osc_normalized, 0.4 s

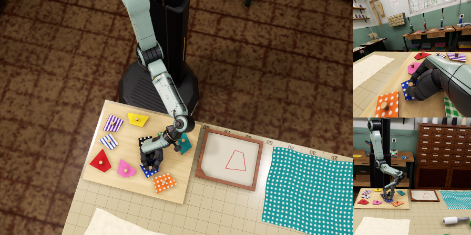R 567 293 39, 68 23 -70, 31 -95 0, 1, tips 19 40 148, 22 68 150, 8 53 84, -13 49 75. Camera 655 457 1411, -24 -11 -96, -45 90 1

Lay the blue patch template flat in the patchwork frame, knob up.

[-0.047, 0.062, 0.212, -0.009, -0.003, 0.095, 1.00, 0.000, 0.000, 0.000, 0.000, 0.000, 0.000, 0.000, 0.000, 0.000, 0.000, 0.000, 0.000]
